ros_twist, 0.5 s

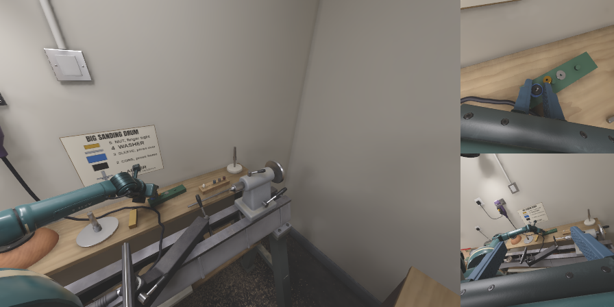R 313 -166 543, 38 90 -20, 89 -41 -18, 110. L 519 527 49, 61 22 -77, 32 -95 -1, 19. Base. Head 18 26. Camera 117 29 511, 86 28 -43, 31 -95 0

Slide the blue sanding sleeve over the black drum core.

right_twist: {linear: {x: 0.000, y: 0.000, z: 0.000}, angular: {x: 0.00, y: 0.00, z: 0.00}}
right_gripper: {position: 0.110}
left_twist: {linear: {x: -0.011, y: -0.008, z: 0.000}, angular: {x: 0.00, y: 0.00, z: 0.00}}
left_gripper: {position: 0.000}
cmd_vel: {linear: {x: 0.000, y: 0.000}, angular: {z: 0.000}}
head: {pan: 0.00, tilt: 0.00}
